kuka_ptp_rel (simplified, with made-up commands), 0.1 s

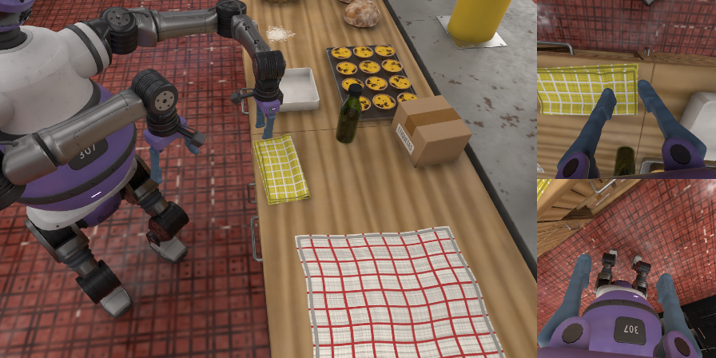R joints 104 -3 -90 78 -76 92 -99, 437 88 174, 0 0 -100, 0 -100 0, 100. L joints 67 68 -62 104 87 -97 -83, 457 388 71, -1 -8 -100, -89 45 -2, 36. Torso joints 205. Camera 986 -233 871, -39 48 -79, 77 64 0

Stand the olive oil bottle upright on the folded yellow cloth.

L: PTP_REL {A1 -0.51, A2 1.95, A3 0.93, A4 -0.77, A5 1.47, A6 1.35, A7 1.16}
L: GRIP(43.6)
